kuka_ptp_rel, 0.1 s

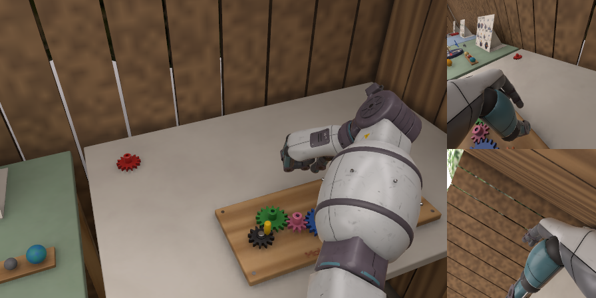R joints 7 15 -6 116 -108 27 -140, 623 -74 348, 30 95 10, 95 -30 6, 119, tips 21 -14 152, 30 130 154, 6 130 155. L joints 22 22 -30 105 -16 -98 109, 642 227 84, 37 -9 -93, -25 -97 -1, 17, tips 21 -31 153, 23 -85 155, 9 -53 91. Torso joints 568. Camera 8 508 667, 78 -12 -62, -17 -98 -2

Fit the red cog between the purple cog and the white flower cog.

R: PTP_REL {A1 0.00, A2 -0.02, A3 -0.02, A4 -0.01, A5 -0.05, A6 0.00, A7 0.02}
L: PTP_REL {A1 0.53, A2 0.59, A3 1.39, A4 -1.63, A5 0.48, A6 0.87, A7 0.28}
L: GRIP(17.7)
